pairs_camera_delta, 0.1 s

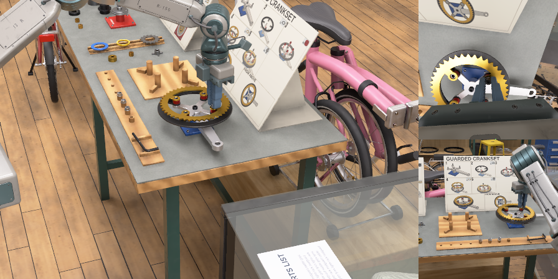R 13 -97 1801, 0 84 54, 54 46 -71, 12. Base. Camera 985, 1 -84 -54

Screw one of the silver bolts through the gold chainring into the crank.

position x=+0 y=+0 z=+0 rotation rx=-0.1 ry=+5.9 rz=+3.8 grip=-11 | base forward=+0 left=+0 turn_left=+0.0
